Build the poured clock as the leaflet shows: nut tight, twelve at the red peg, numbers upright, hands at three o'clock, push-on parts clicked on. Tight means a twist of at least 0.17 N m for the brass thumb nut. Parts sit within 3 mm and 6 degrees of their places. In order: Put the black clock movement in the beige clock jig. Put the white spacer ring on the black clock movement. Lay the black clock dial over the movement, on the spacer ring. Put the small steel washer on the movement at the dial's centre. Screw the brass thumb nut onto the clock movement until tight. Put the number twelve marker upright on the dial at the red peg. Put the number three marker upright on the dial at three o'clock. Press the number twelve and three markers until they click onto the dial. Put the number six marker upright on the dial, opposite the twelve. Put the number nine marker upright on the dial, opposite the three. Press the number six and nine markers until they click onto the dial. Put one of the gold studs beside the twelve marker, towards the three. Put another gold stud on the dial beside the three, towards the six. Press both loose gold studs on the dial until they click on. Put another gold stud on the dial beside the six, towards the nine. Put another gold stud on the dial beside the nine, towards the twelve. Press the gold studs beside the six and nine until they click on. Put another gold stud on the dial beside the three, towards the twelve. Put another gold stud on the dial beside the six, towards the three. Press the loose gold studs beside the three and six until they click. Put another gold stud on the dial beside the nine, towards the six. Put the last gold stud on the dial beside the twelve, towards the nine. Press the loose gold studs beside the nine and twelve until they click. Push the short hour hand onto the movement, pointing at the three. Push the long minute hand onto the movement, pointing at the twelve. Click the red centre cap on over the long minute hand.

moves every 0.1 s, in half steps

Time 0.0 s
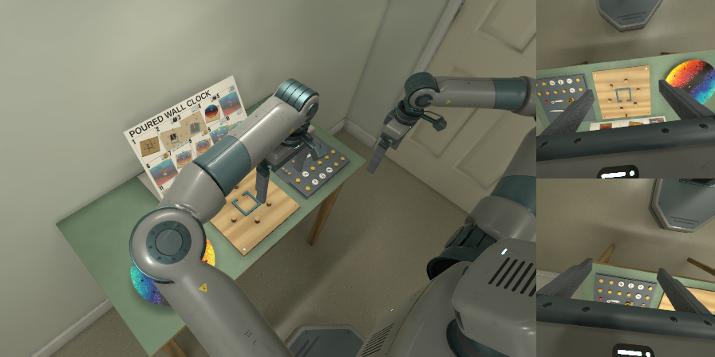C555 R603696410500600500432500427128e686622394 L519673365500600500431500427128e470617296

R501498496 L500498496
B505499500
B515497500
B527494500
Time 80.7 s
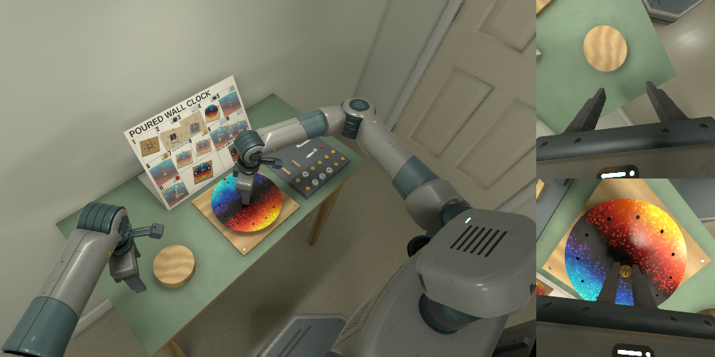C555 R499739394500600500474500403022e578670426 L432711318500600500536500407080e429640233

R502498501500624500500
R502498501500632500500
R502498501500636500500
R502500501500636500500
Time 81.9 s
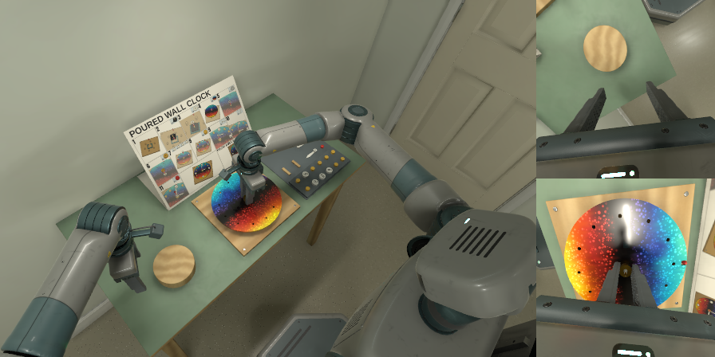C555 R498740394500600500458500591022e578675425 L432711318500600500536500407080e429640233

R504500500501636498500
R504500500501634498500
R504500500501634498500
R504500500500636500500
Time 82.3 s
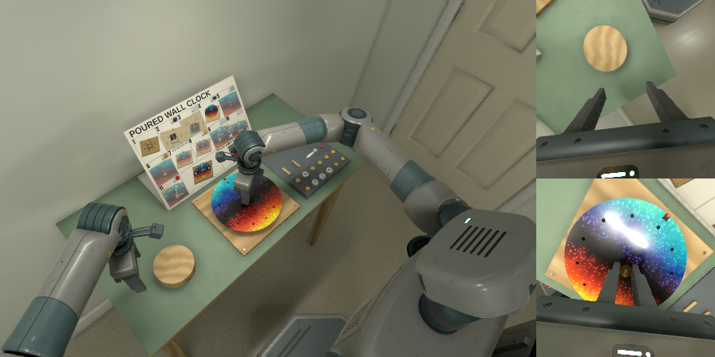C555 R498740394500600500529500596022e578678424 L432711318500600500536500407080e429640233

R504500500500636500500
R504500500500636500500e497512497
R504500500501636498500
R503500499501636498500
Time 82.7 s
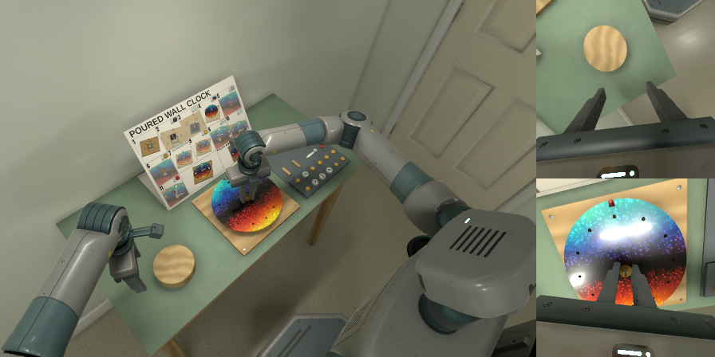C555 R498740394500600500594500533022e578680424 L432711318500600500536500407080e429640233

R503500499500634500500
R503500499500634500500
R503500499500626500500
R503500499500608500500
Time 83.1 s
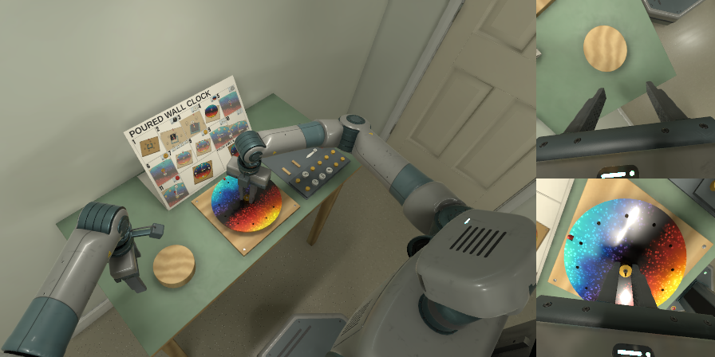C555 R499740394500600500589500454022e578684423 L432711318500600500536500407080e429640233

R503500499500576500500
R503498499500542500500
hold
hold
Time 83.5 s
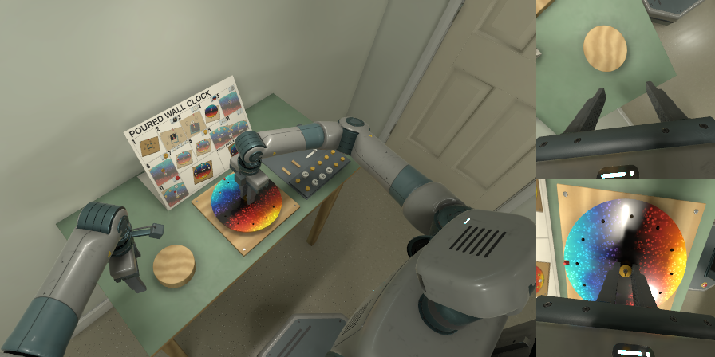C555 R499740394500600500568500427022e578686423 L432711318500600500536500407080e429640233

hold
R503498499500500500510
hold
hold
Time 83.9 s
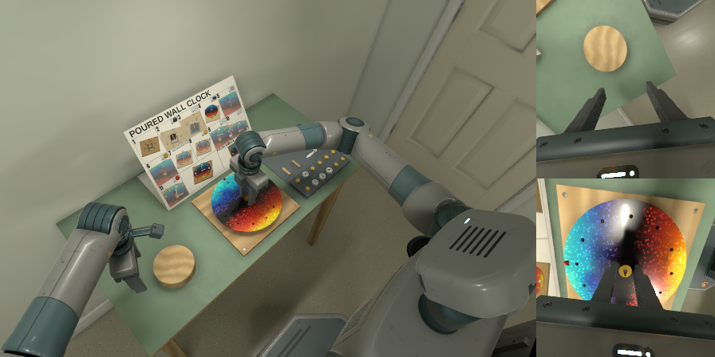C555 R499740394500600500568500426032e578686423 L432711318500600500536500407080e429640233

R500498500
R500498500500496500500
R502498501500474500500
R503498499500446500500
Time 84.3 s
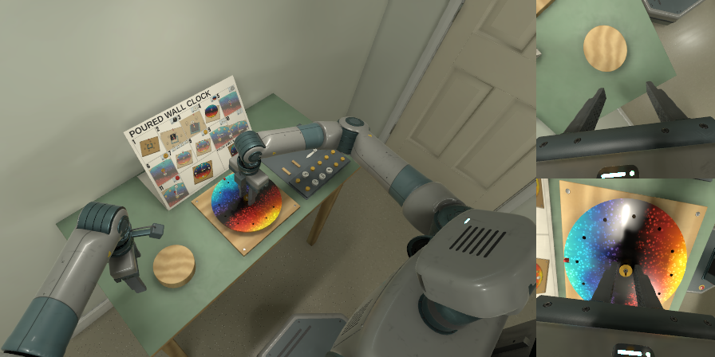C555 R499740394500600500574500432032e578685423 L432711318500600500536500407080e429640233

R502498501500414500500
R503498499500392500500
R503500499500380500500
R503500499500376500500
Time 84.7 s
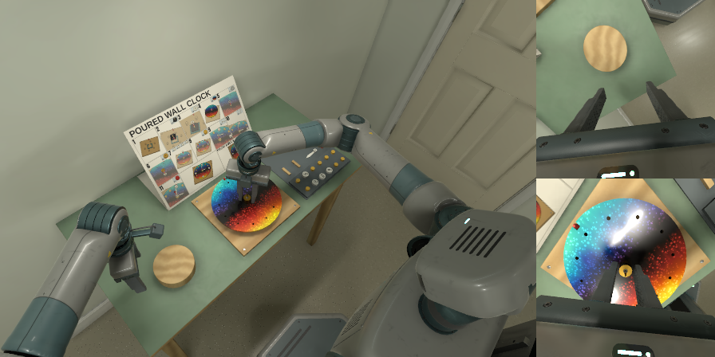C555 R499740394500600500600500491032e578683423 L432711318500600500536500407080e429640233

R503498499500376500500
R502496501500374500500
R502498501497374501500
R502500501498374499500
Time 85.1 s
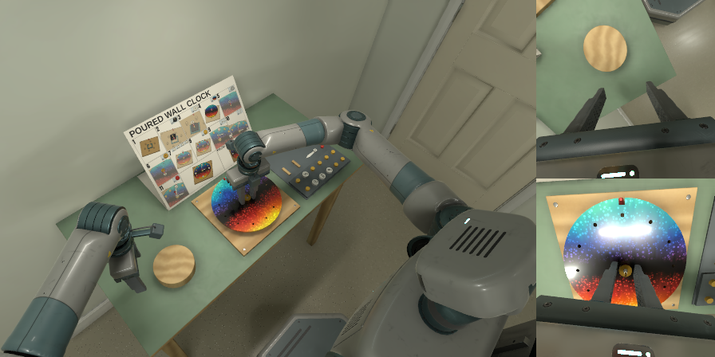C555 R499740394500600500583499555032e578680424 L432711318500600500536500407080e429640233

R503498499500376500500
R503496499499374502500
R503498499499374502500
R502498501500374500500
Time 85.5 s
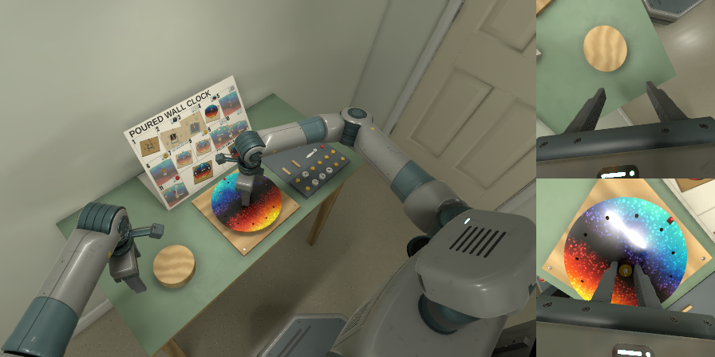C555 R499740394500600500512500599032e578678425 L432711318500600500536500407080e429640233

R502498501500376500500
R503498499500374500500e497484501
R503498499500374500500
R503498499500374500500
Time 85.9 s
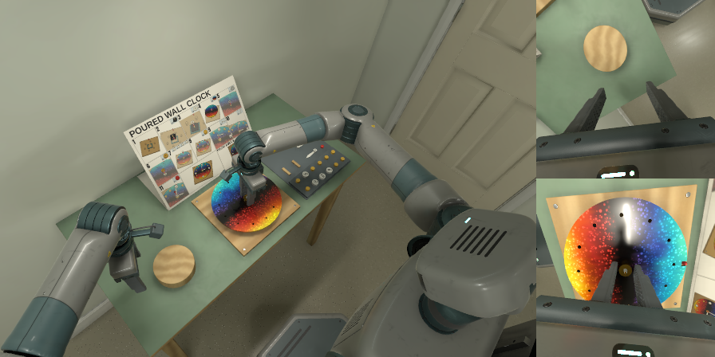C555 R499740394500600501439500579032e578675425 L432711318500600500536500407080e429640233

R503500499498376499500
R502498501498376499500
R502498501500374500500
R502498501500374500500
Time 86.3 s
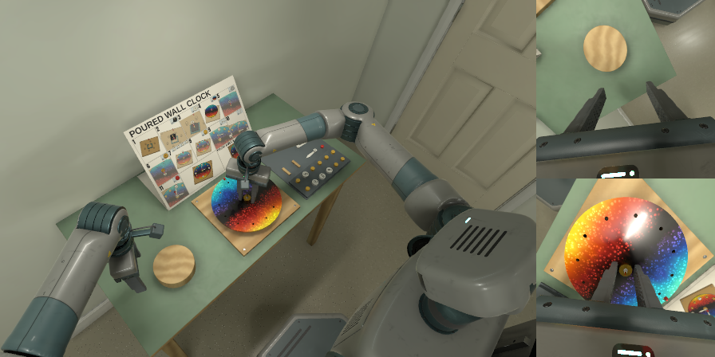C555 R499740394500600500403500524032e578673425 L432711318500600500536500407080e429640233

R503498499500374500500
R503498499500378500500
R503498499500392500500
R503498499500412500500
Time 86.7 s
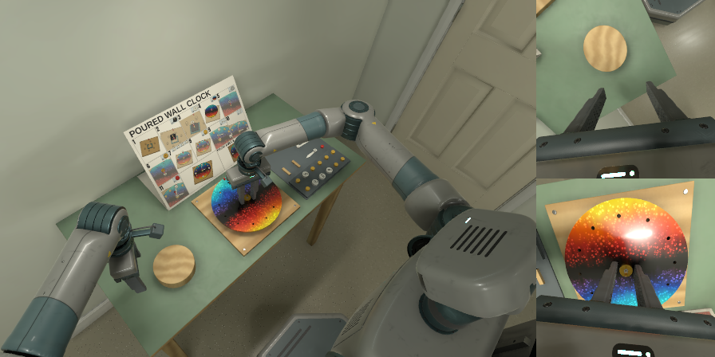C555 R499740394500600500416500446032e578671425 L432711318500600500536500407080e429640233

R503498499500446500500
R503498499500474500500
hold
R502498501500498500478
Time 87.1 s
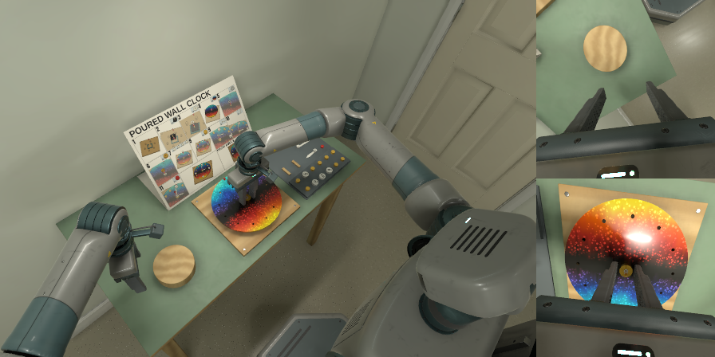C555 R499740394500600500427501432030e578671425 L432711318500600500536500407080e429640233

hold
R502498501
hold
R502498501500506500500
R502498501499528502500
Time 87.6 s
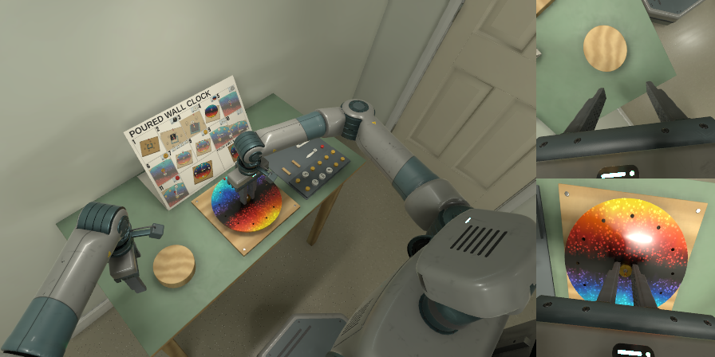C555 R499740394501600500426501432022e578671425 L432711318500600500536500407080e429640233

R502498501499556502500
R503498499500590500500
R503498499500612500500e496504499
R503498499500626500500
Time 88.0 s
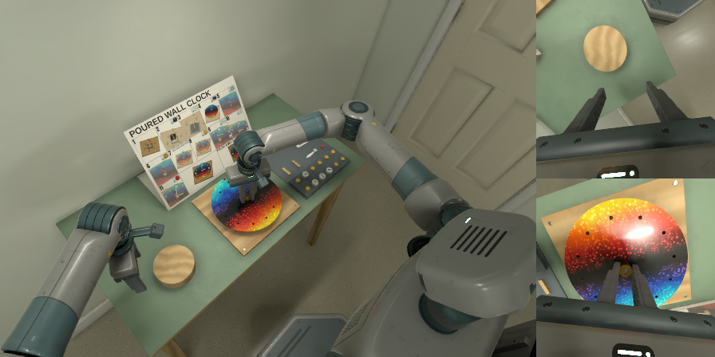C555 R499740394501600500404501473022e577672425 L432711318500600500536500407080e429640233

R502498501500630500500
R502498501502632501500
R502498501502632501500
R502498501502632501500
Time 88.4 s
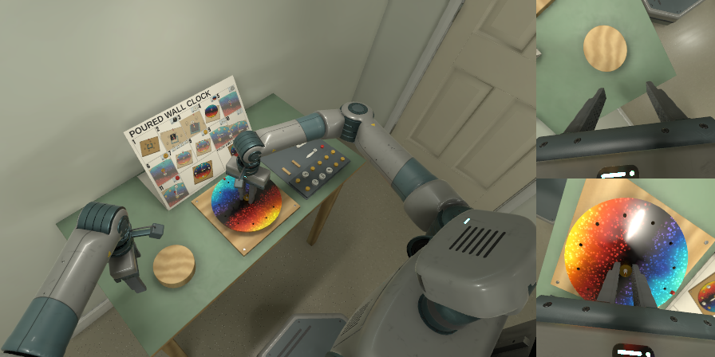C555 R498740394501600500414501550022e577673425 L432711318500600500536500407080e429640233

R504498500502632501500
R504498500502632501500
R504498500502632501500
R504498501500632500500
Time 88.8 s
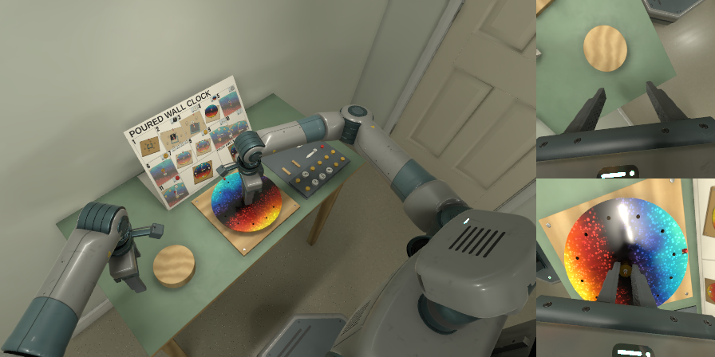C555 R498740394500600500477500597022e578676425 L432711318500600500536500407080e429640233

R504498501500632500500
R504498501500632500500
R502498501503630499500
R503498499503618499500e493508495
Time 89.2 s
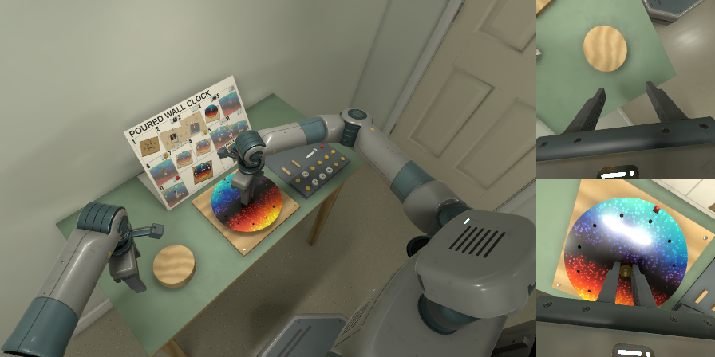C555 R498740394500600499555501584022e578679424 L432711318500600500536500407080e429640233

R503498499503604499500
R503498499500580500500
R504498500500562500500
R504498501500550500500
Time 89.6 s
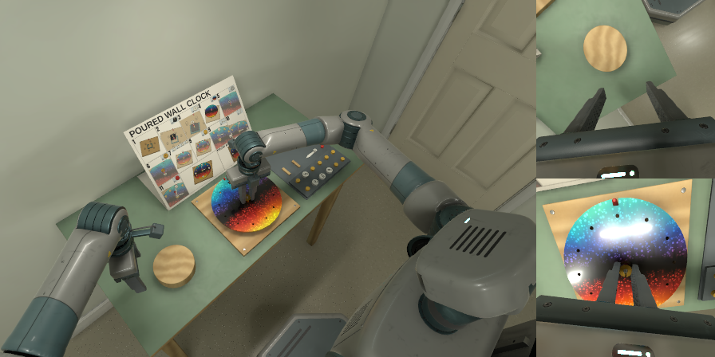C555 R498740394500600500590500544022e578680424 L432711318500600500536500407080e429640233

R504498501501544498500
R504498501501544498500
R502498501500544500500
R503498499500540500500
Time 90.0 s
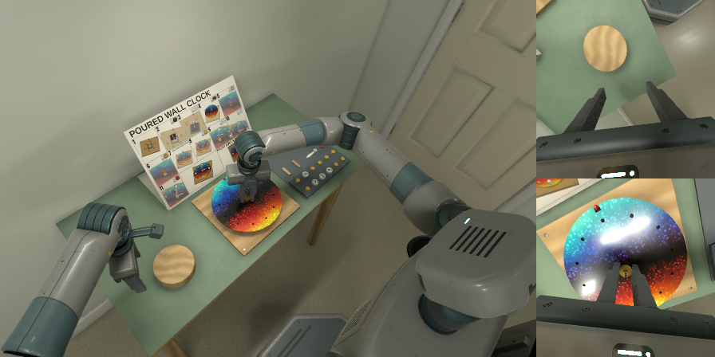C555 R498740394500600500598500519022e578681424 L432711318500600500536500407080e429640233

R503498499500534500500
R503498499500522500500
hold
hold
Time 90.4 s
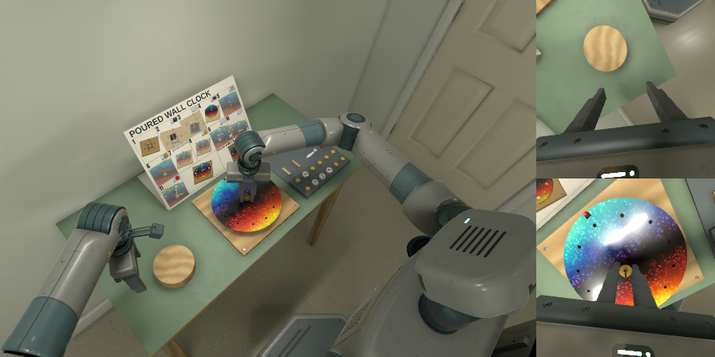C555 R498740394500600500600500505022e578682424 L432711318500600500536500407080e429640233

hold
hold
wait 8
R504498501500514500500
R504498501500524500500
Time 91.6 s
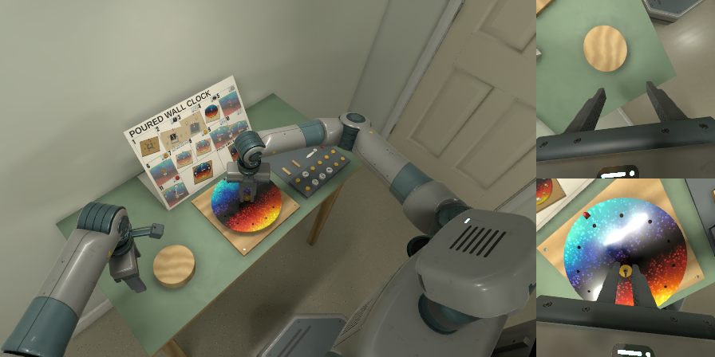C555 R498740394500600500600500503022e578682424 L432711318500600500536500407080e429640233

R504498501500532500500
R504498501500528500500
R504498500500520500500
hold
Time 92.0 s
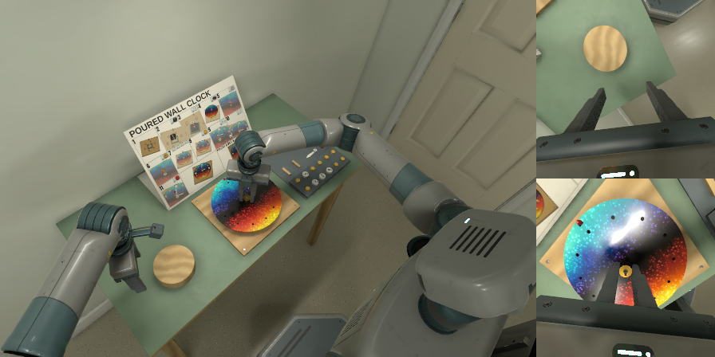C555 R498740394500600500599500488023e578683423 L432711318500600500536500407080e429640233

hold
hold
hold
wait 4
R503498499501502498511
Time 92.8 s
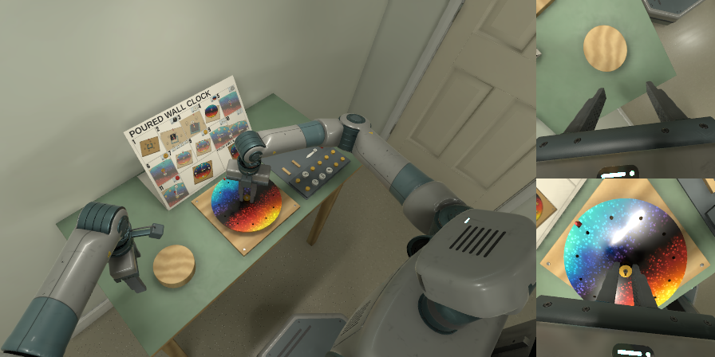C555 R498740394500600500599500486023e578683423 L432711318500600500536500407080e429640233

hold
hold
R503498499500500500500
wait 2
R502490501
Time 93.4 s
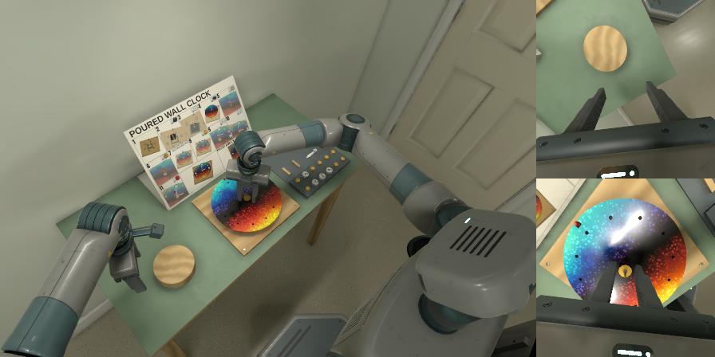C555 R499740394501600500599499485034e578683423 L432711318500600500536500407080e429640233

R502472501
R506448502500496500500
R512424502500492500500e503436514
R531426509500478500500e522428521
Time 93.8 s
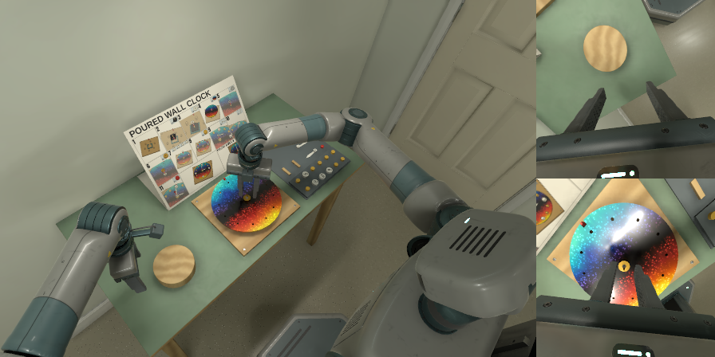C555 R500731395500600500599500489034e578678424 L432711318500600500536500407080e429640233

R556446521500460500500e550442527
R584480533500438500500
R608504542498420499500
R620516549498408499500
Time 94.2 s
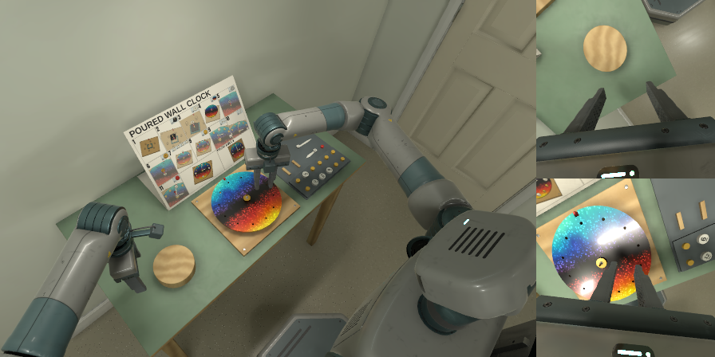C555 R512727400500600500598500521034e590670430 L432711318500600500536500407080e429640233

R626520551498404499500
R625522549500404500500
R625522549500404500500
R625520549500404500500
